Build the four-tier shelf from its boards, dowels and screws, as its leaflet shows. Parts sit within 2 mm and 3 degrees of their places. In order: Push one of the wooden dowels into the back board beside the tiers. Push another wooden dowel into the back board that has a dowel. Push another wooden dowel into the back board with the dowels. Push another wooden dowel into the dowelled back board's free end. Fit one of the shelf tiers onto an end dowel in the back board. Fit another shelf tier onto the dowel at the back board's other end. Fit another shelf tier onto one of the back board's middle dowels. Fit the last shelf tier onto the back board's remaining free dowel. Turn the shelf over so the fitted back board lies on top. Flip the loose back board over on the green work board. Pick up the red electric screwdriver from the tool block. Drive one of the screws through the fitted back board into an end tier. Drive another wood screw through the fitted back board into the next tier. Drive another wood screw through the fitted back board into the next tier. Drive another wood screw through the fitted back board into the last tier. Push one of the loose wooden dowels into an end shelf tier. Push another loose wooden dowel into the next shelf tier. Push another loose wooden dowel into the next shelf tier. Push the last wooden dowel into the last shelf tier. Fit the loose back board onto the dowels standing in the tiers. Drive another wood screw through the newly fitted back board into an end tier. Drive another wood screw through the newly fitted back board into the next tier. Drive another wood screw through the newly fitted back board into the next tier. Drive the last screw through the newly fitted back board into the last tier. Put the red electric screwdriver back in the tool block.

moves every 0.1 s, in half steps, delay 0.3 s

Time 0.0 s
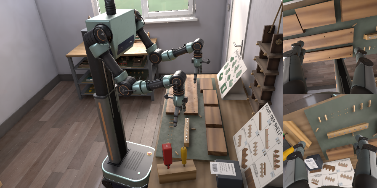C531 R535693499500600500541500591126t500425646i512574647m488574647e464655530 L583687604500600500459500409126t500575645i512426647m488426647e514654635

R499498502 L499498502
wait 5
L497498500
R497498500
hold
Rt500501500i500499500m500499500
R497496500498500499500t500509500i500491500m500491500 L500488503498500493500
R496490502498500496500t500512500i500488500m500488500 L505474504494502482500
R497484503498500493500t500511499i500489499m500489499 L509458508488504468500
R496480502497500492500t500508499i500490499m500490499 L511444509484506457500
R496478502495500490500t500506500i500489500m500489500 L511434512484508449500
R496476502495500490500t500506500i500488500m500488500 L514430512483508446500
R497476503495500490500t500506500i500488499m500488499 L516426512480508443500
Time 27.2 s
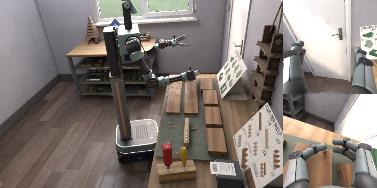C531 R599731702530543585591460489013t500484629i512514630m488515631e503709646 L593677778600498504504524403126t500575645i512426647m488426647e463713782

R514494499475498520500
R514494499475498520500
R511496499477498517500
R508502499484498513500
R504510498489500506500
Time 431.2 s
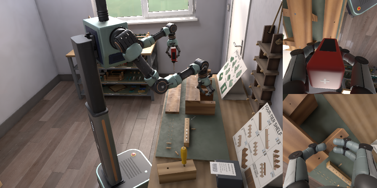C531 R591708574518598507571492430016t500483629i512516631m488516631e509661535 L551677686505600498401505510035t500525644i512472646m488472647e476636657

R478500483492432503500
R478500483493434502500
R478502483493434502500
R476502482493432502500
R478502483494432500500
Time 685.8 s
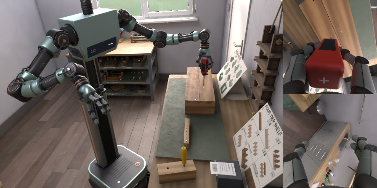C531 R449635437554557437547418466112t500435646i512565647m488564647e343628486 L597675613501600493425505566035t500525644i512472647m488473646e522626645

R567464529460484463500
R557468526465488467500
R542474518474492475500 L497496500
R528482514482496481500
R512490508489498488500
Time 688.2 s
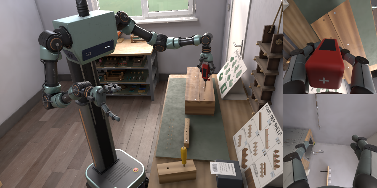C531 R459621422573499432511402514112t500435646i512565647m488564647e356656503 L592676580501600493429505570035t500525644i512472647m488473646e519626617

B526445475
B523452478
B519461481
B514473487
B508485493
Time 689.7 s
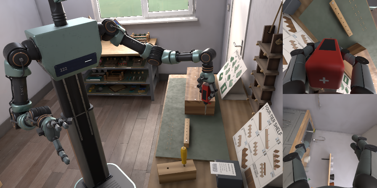C531 R426622378565499424512402512112t500435646i512565647m488564647e335657472 L577676520500600493438505578035t500525644i512472647m488473646e509626566

L481500489
L461506469
L440512450
L429514444503500500500
L418518439
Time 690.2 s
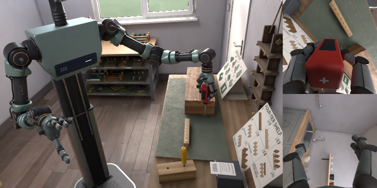C531 R427621379565498424512402512112t500435646i512565647m488564647e335657472 L574677518500600493438505578035t500525644i512472647m488473646e508628566

L415520437500500500500
L414522434
L420524439
L433532450
L454538468
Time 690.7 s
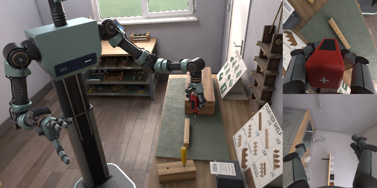C531 R426621379565498424512402512112t500435646i512565647m488564647e335657472 L555683503500600494438505578035t500525644i512472647m488473646e498639561

L476540485
L493536496497500500500
L500520503
hold
hold
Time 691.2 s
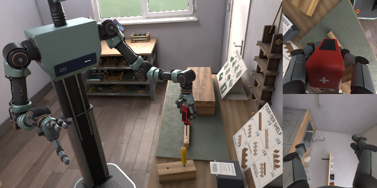C531 R426621379565498424512402512112t500435646i512565647m488564647e335657472 L545693494500600493437505578035t500525644i512472647m488473646e490645555

hold
L497494500501500498500
hold
L497496500
hold
hold
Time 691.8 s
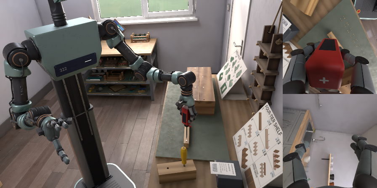C531 R426621379565498424512402512112t500435646i512565647m488564647e335657472 L545694495500600493438505578035t500525644i512472647m488473646e490645555

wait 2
L494500498
L491506492
L492510493
L497508497
L499506502
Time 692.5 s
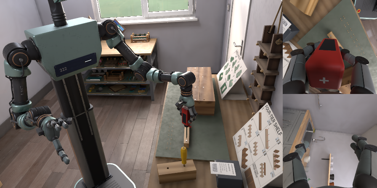C531 R426621379565498424512402512112t500435646i512565647m488564647e335657472 L544695494500600493437505578035t500525644i512472647m488473646e489646555

L497506503
L496506502
L497504500
L497504500
L499504502
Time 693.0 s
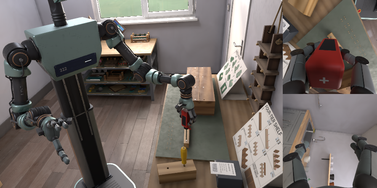C531 R426621379565498424512402512112t500435646i512565647m488564647e335657472 L544698493500600493438505578035t500525644i512472647m488473646e488646554

L497504503499500502500
hold
hold
hold
hold
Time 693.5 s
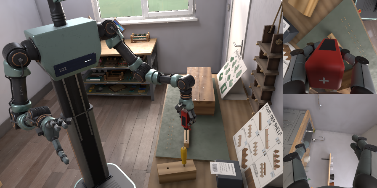C531 R426621379565498424512402512112t500435646i512565647m488564647e335657472 L544699493500600493438506578035t500525644i512472647m488473646e488646554

hold
hold
L499494502
L499484502
L499474502
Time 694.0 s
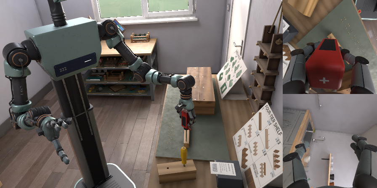C531 R426621379565498424512402512112t500435646i512565647m488564647e335657472 L544698493500600493438506578035t500525644i512472647m488473646e488646554

L499466502
L497464500
L497462500
L497464500
L500460503
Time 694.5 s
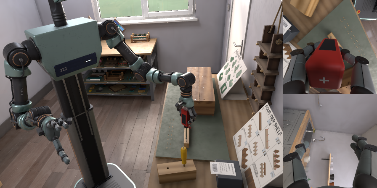C531 R426621379565498424512402512112t500435646i512565647m488564647e335657472 L544693493500600493438506578035t500525644i512472647m488473646e489645555

L505452512
L515442529502500501500
L533442560503502503500
L552446590502502504500
L562456609502502504500
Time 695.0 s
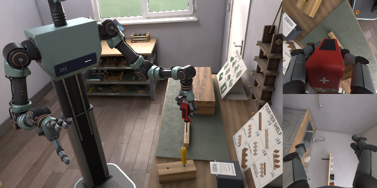C531 R426621379565498424512402512112t500435646i512565647m488564647e335657472 L546683496500600493438505578035t500525644i512472647m488473646e493643557

L563462613502500504500
L562464612503500503500
L562462612
L559464609502500501500
L560462610
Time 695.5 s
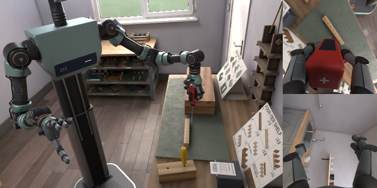C531 R426621379565498424512402513112t500435646i512565647m488564647e335657472 L561672522496600495438501579035t500525644i512472647m488473646e506628577

L559464609501500498500
L559462612
L556460612498500496500
L553464610497498495500
L542480592497498495500
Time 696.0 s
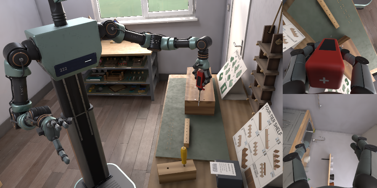C531 R426621379565498424512402512112t500435646i512565647m488564647e335657472 L578664550496600496438500579035t500525644i512472647m488473646e511610591

L531500572497498495500
L514520539
L501532514500500497500
L496524499
hold
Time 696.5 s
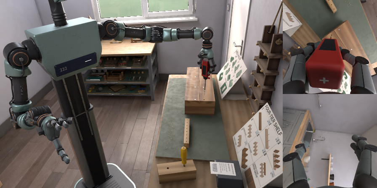C531 R426621379565498424512402512112t500435646i512565647m488564647e335657472 L589662571500600493437505578035t500525644i512472647m488473646e512603595

hold
hold
hold
hold
L494494500
